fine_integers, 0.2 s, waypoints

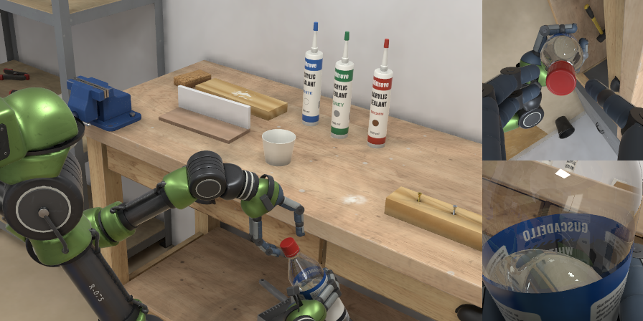R 654 -382 790, 93 30 21, 19 -89 42, 18, tips 0 -21 142, 12 14 143, -12 14 143. L 570 -341 915, 31 -35 -88, 80 -40 44, 48, tips 0 33 146, 12 -32 147, -12 -32 147. Camera -486 -1090 1772, 68 56 -46, 64 -77 1
65419,-38173,78955,17783,7052,23535,1833,0,-2115,14219,1152,1432,14278,-1151,1425,14280,57026,-34120,91471,22933,13473,1219,4820,0,3325,14571,1152,-3205,14688,-1151,-3205,14688

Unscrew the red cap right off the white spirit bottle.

65419,-38180,79051,17841,6962,23576,391,0,-17,13426,1151,293,13934,-1151,285,13936,57378,-34519,90369,22916,13549,1240,3162,0,2429,14574,1152,-2308,14689,-1151,-2309,14690
